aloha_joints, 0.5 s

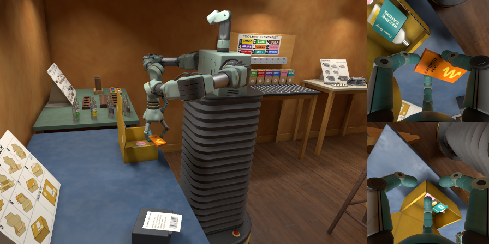R joints 82 48 -92 138 114 -107 20, 339 -192 163, 0 0 -100, -25 97 0, 44, tips 0 -30 133, 26 15 132, -26 15 133. L joints 90 35 -104 114 111 -93 92, 438 143 141, 0 1 -100, -96 26 0, 46, tips 0 36 143, 21 -12 139, -29 -17 142. Torso joints 427. Base. Camera 722 1279 660, -34 -87 -35, -94 34 5
[1.566, 0.613, -1.810, 1.992, 1.945, -1.620, 1.609, 0.33, 0.000, 0.036, 0.143, 0.021, -0.012, 0.139, -0.029, -0.017, 0.142, 1.434, 0.843, -1.610, 2.405, 1.998, -1.870, 0.342, 0.31, 0.000, -0.030, 0.133, 0.026, 0.015, 0.132, -0.026, 0.015, 0.133, 0.427, 0.000, 0.000, 0.000]

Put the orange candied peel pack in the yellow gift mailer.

[1.504, 0.229, -1.764, 1.611, 1.984, -1.636, 1.373, 0.22, 0.000, 0.023, 0.139, 0.019, -0.011, 0.138, -0.016, -0.003, 0.136, 1.434, 0.843, -1.610, 2.406, 1.997, -1.869, 0.342, 0.31, 0.000, -0.030, 0.133, 0.026, 0.015, 0.133, -0.026, 0.015, 0.133, 0.427, 0.000, 0.000, 0.000]
